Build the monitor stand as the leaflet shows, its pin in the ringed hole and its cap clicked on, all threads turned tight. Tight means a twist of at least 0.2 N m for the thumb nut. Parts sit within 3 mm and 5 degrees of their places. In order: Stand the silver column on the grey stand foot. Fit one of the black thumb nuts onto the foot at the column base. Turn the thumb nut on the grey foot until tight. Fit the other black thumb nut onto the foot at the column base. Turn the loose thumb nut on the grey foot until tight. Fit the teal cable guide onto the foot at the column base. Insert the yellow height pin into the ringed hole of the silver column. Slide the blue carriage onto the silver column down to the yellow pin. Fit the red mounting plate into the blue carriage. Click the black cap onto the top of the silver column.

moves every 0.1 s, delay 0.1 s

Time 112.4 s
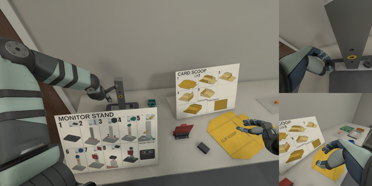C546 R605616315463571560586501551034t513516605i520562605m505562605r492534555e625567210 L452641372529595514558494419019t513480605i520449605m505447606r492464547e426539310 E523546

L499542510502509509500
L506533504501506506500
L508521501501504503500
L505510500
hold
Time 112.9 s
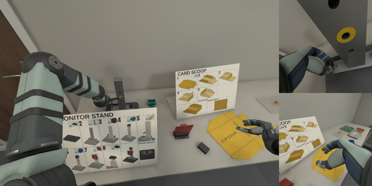C546 R605616315463571560586501551034t513516605i520562605m505562605r492534555e624567209 L452659376520597512548501412019t513480605i520449605m505447606r492464547e433552319 E523546

hold
L500499499
L500499499499500500500
L502499499498500501500
L504500500498500502500
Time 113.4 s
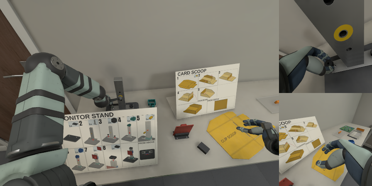C546 R605616315463571560586501551034t513516605i520562605m505562605r492534555e624567210 L453659376519597511548501412019t513480605i520449605m505447606r492464547e434553320 E523546

L505500500497500502500
L504500500497500502500
hold
hold
hold
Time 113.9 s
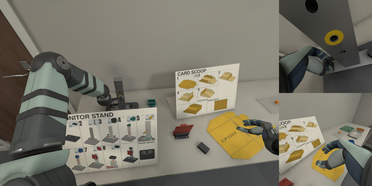C546 R605616315463571560586501551034t513516605i520562605m505562605r492534555e624567210 L455659376517598508548499412019t513480605i520448605m505447606r492464547e438553321 E523546

hold
L500500500
L500502500
L500504500
L499505499
L499504499
L499502499
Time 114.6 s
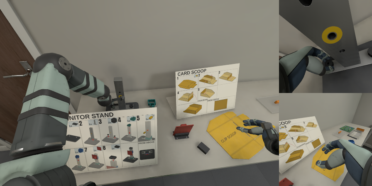C546 R605616315463571560586501551034t513516605i520562605m505562605r492534555e624567210 L455661376517598508548499412019t513480605i520449605m505447606r492464547e438554321 E523546

hold
L500500499
hold
Lt503483495m500508497
hold
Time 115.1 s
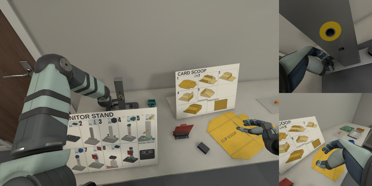C546 R605616315463571560586501551034t513516605i520562605m505562605r492534555e624567210 L455662376517598508548499412019t513480605i520449605m505447606r492464547e438555322 E523546

L499500499
L500502499
L500503500501502500500
L500501500501505500500
L500500500500510499500
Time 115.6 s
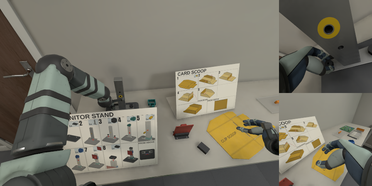C546 R605616315463571560586501551034t513516605i520562605m505562605r492534555e624567210 L454663376516598508547499412019t514480605i520449605m505447606r492464547e438555322 E523546

L500500501500514499500
L500499501500515500500
L500499500501516500500
L501499500501514500500t500483495i498507498m500506498
L500499500500510499500
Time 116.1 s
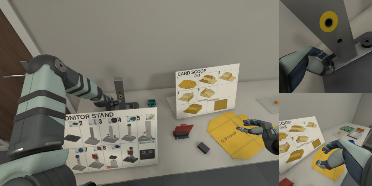C546 R605616315463571560586501551034t513516605i520562605m505562605r492534555e625567210 L455663377518598504525499403019t515480605i520449605m505448606r492464547e434555321 E523546

L500499500500506499500
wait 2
Lt500487497i499505498m500505498
Lt500495499i500502499m500502499
Lt500501500i500499500m500499500
hold
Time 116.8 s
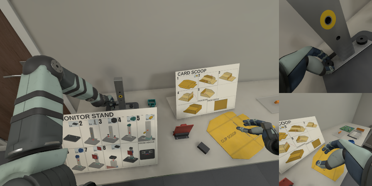C546 R605616315463571560586501551034t513516605i520562605m505562605r492534555e625567210 L455663376519598502515499401021t514482605i520448605m506447606r492464547e432555320 E523546

Li500499500m500499500
Lt501500500i500498500m500499500
Lt501502500i500497500m500497500
Lt500505499i500491500m500492499r500501502
Lt499504499r500501504
Lt498502500r500501504
Lt499498500m500498500r500501505
